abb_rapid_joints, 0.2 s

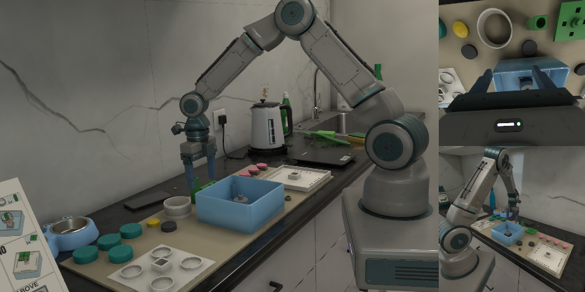R joints 30 35 22 100 -16 49 24, 562 -123 118, -1 0 -100, -42 -91 1, 85. Torso joints 554. Base. Camera 260 975 506, 21 -95 -25, -98 -20 -7
MoveAbsJ [29.8,34.6,21.8,100.2,-16.4,49.1,24.4], vmax, fine, tool0;
g_MoveTo 85.1;
Set_torso [554.1];
Set_base [0.0,0.0,0.0];

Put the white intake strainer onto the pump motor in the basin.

MoveAbsJ [26.7,41.0,20.8,88.6,-16.7,53.9,24.4], vmax, fine, tool0;
g_MoveTo 93.6;
